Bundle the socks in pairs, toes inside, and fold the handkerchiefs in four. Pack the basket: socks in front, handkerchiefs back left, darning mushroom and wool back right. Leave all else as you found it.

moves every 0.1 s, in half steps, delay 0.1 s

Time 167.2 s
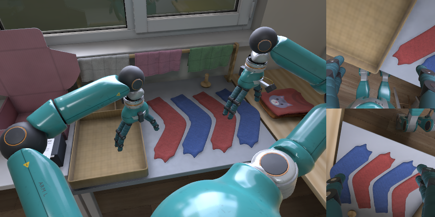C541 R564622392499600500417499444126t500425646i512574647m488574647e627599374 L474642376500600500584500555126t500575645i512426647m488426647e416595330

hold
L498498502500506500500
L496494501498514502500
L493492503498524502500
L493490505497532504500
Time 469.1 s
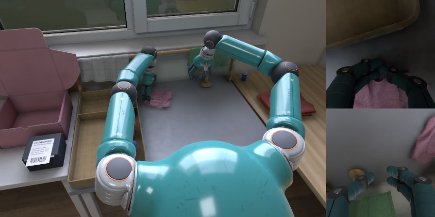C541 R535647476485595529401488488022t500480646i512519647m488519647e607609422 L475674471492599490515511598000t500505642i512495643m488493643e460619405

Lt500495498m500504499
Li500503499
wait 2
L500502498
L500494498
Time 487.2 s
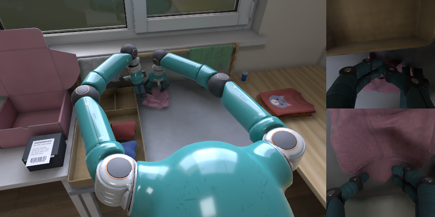C541 R484672485488596527402494480041t500470645i512528647m488528647e549622423 L472665466520598503498497600000t500504643i512497644m488493646e429617397

Ri500505501
hold
Ri500506501
hold
Ri500506502
hold
R500510498500498502500
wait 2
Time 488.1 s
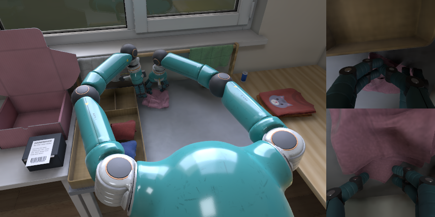C541 R485672485487595527402492480041t500470645i512529647m488528647e551622423 L472665466520598503498497600000t500504643i512497644m488493646e429617397

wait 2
Rt500501500i500501500m500499499
R498510500498498500500t500504499i500497499m500496499
Rt500507499i500494499m500494499
R498510498500500502500t500507499i500493499
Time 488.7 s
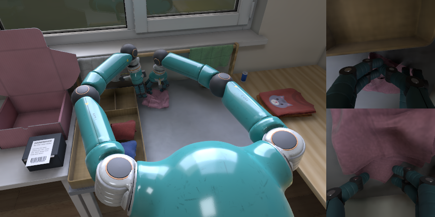C541 R485672485487595527403492479039t500471645i512528646m488527646e551622423 L472665466520598503498497600000t500504643i512497644m488493646e429617397

R498510498500500502500t500506499m500495499
Rt500505499i500494499m500496499
R500510500500498502500t500505499i500494499m500496499
Rm500497500
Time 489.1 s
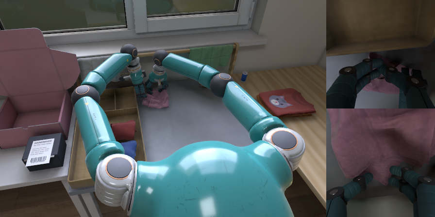C541 R484673485485595527403491479027t500478644i512524645m488521645e552622424 L471665466520598503498497600000t500504643i512497644m488493646e429617397

R504508501498500502500t500503500i500495500m500497500
R502510500498500502500i500495500
Rt500502500i500495500m500498500
R502510500500498502500t500502500m500498500
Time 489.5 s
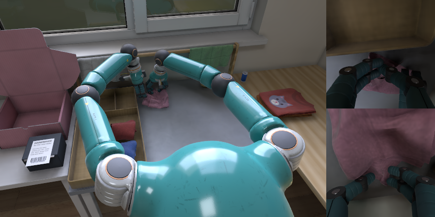C541 R484673485483595526403489478021t500482643i512521645m488518645e553623424 L472665466520598503498497600000t500504643i512497644m488493646e429617397

R502510500499498504500t500502500i500495500m500498500
Rt500502500m500498500
R500510500498500502500t500502500i500496499m500498500
R500510500498498502500t500502500i500496499m500498500
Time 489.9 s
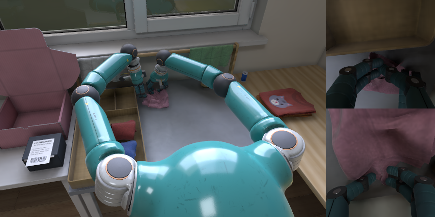C541 R484673485481595526403486478016t500484643i512518646m488516645e555623425 L472665466520598503498497600000t500504643i512497644m488493646e429617397

R502510500500498502500t500502500i500496499m500498500
R500508500t500502500i500497500m500498500
Ri500497500
Rm500498500
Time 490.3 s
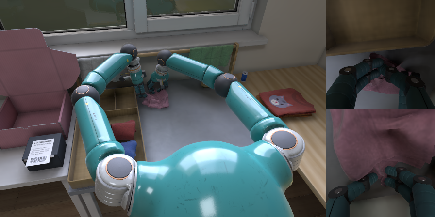C541 R484673485479594525404485477011t500486643i512515645m488514645e556624425 L472665466520598503498497600000t500504643i512497644m488493646e429617397

Rt500501500i500497500
Rt500502500m500498500
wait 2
Rt500501500i500497500m500499500
Rt500501500m500498500
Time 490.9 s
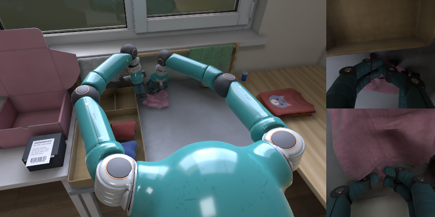C541 R484673485479594525404485477007t500488643i512513645m488512645e556624425 L471665466520598503498497600000t500504643i512497644m488493646e429617397

Rt500505499i500494499m500495499
Rt500508497i500491498m500493498
Rt500508497
Rt500507498i500492498m500494498
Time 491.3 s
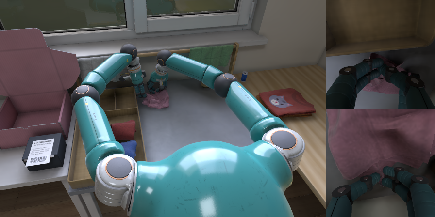C541 R484673485479594525404485477000t500492642i512511644m488508644e556624425 L471665466520598503498497600000t500504643i512497644m488493646e429617397

Ri500494498
R502506500
Rt500505498i500493499m500494498
hold
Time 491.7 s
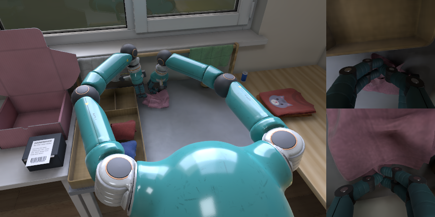C541 R484673484479594525404485477000t500495641i512508644m488507644e556624425 L471665466520598503498497600000t500504643i512497644m488493646e429617397

R502504500i500493498
Rt500506497m500493497
Rt500507497i500493497
R502506502500500500500
hold
R509500497500502498500 L502496500500496500500
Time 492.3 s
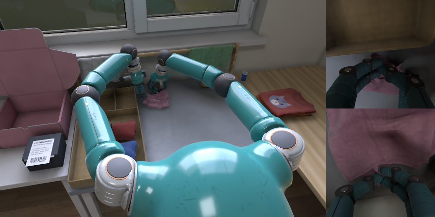C541 R484673484479594525404485477000t500495642i512507644m488506645e556624425 L471665466520598503498497600000t500504643i512497644m488493646e429617397

R517492493501504496500 L505488497502490500500
R527480486501506496500 L509478495504482503500
R532470479501510494500t500503499i500496499m500496499 L513470494506476503500
R536466478501510494500t500499501i500499500m500499500 L513466492506474503500
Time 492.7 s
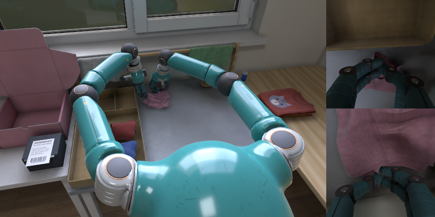C541 R487671483481595526403487479000t500495642i512507644m488506645e560623426 L473662466519598506491496599000t500504643i512497644m488493646e428615396

R536464482503508496500 L512468492504474503500
R535460486502508498500i500498500 L513468494504474501500
R535458488502508498500t500501500 L513468494504472501500
R535458488502508500500 L513470494504472499500
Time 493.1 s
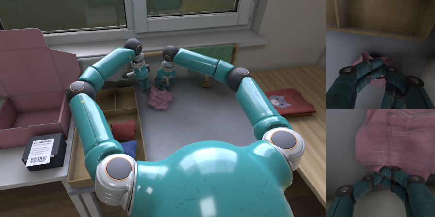C541 R495663479486595529402490486000t500494643i512507645m488506645e569618427 L475655464516598513471492595000t500504643i512497644m488493646e426611394

R535460488502508500500m500498500 L513470494504474499500
R535460488502506500500i500498499 L513470494506474501500
R533458487502506500500e533474497 L513470494506474501500
R534458490502508502500t500502499i500497499m500498499e531472497 L513470494504474499500
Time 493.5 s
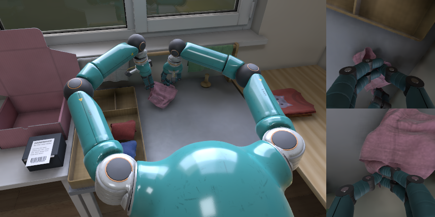C541 R503654476488594531401490491000t500494643i512507645m488506645e577614428 L478648463512597520452488587000t500504643i512497644m488494646e426606393

R534460490502508500500 L513470494504474499500
R534458490504508501500 L513470494504474501500
R533460487502508500500 L513472494504474501500
R533458487502506500500 L513468494506474499500i500506498
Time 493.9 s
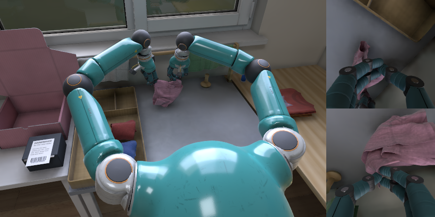C541 R511644474489593534401489497000t500494643i512506645m488505645e585609427 L481642462508596525436486575000t500504643i512497644m488494646e427602393

R532456489502506500500 L515468494506472499500
R532454491502506502500 L515464494504474499500
R530454491502508502500 L515458494506474499500
R530454491502508500500 L515450494507474497500
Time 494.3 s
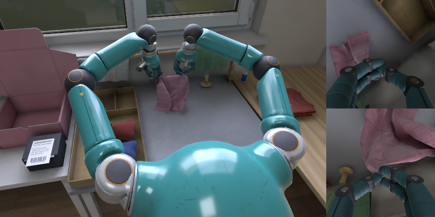C541 R518635471490593536401488501000t500494643i512506645m488505645e590605425 L484635461503595530422484560000t500504643i512497645m488494646e430598392

R528456490502506500500 L517448495507476497500
R530456491502506502500 L517448495507476497500
R530454491502508502500e520474487 L519448495509476497500
R530454491502508500500 L517446495509476497500
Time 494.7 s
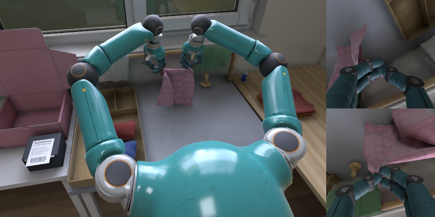C541 R524625469491592538401487506000t500494643i512506645m488505645e595601423 L487624460499594535412483544000t500504643i512497645m488494646e434592392

R530456489502506500500 L517446497507476497500
R528460492502506502500 L515454496507478497500
R521466493502504500500 L512464498507482497500
R515480496502504500500 L504476499504488499500
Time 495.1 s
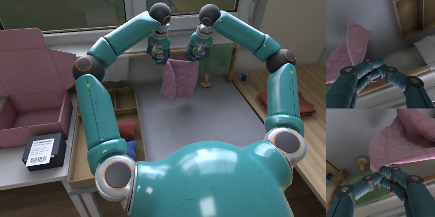C541 R531615467491591540402486511000t500494643i512507646m488505645e598596420 L491612459494592540405483526000t500504643i512497645m488494646e440586391

R506492499 L500488500
Rt500504499i500495498m500497499 L500498500500498500500m500508496
Rt500505498i500493497m500496498
Rt500506498i500492497m500495498
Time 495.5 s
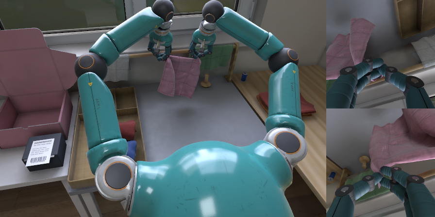C541 R532613467492591541402485513000t500494643i512508646m488505645e599595420 L492609458493591541404483521000t500504643i512497645m488494646e442584391

Rt500508496i500491496m500493497
Rt500508496i500489496m500493497
Rt500509495i500489495m500493497
hold
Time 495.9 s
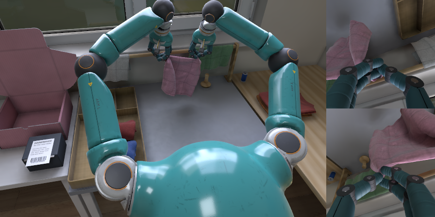C541 R532613467492591541402485513000t500496643i512508646m488502644e599595420 L492609458493591541404483521000t500504643i512497645m488493646e442584391

Rt500508496i500489495
hold
hold
hold
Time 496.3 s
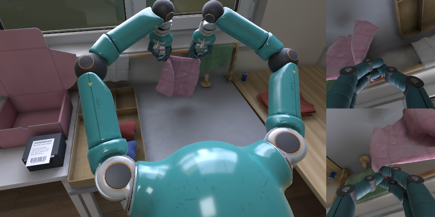C541 R532613467492591541402485513000t500496642i512508646m488502644e599595420 L492609458493591541404483521000t500504643i512497645m488493646e442584391

hold
hold
hold
hold
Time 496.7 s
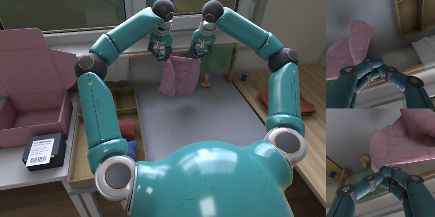C541 R532613467492591541402485513000t500496642i512508646m488502644e599595420 L492609458493591541404483521000t500504643i512497645m488493646e442584391

hold
hold
hold
hold
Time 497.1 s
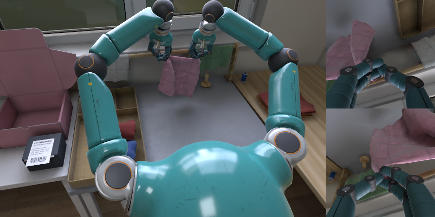C541 R532613467492591541402485513000t500496642i512508646m488502644e599595420 L492609458493591541404483521000t500504643i512497645m488493646e442584391

hold
hold
hold
hold
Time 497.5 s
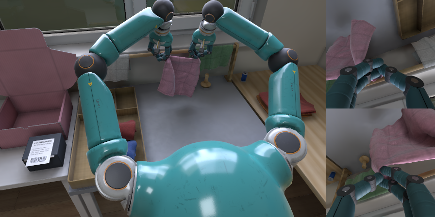C541 R532613467492591541402485513000t500496642i512508646m488502644e599595420 L492609458493591541404483521000t500504643i512497645m488493646e442584391

hold
hold
hold
hold
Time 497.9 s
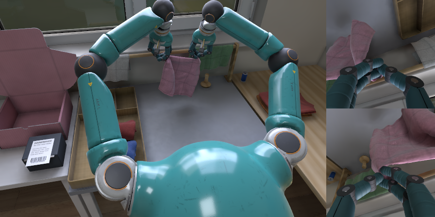C541 R532613467492591541402485513000t500496642i512508646m488502644e599595420 L492609458493591541404483521000t500504643i512497645m488493646e442584391

hold
hold
hold
hold
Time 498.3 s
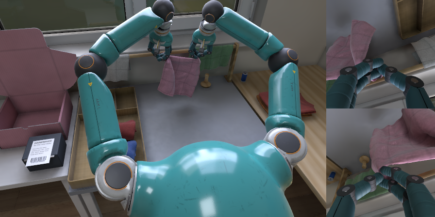C541 R532613467492591541402485513000t500496642i512508646m488502644e599595420 L492609458493591541404483521000t500504643i512497645m488493646e442584391

hold
hold
hold
hold
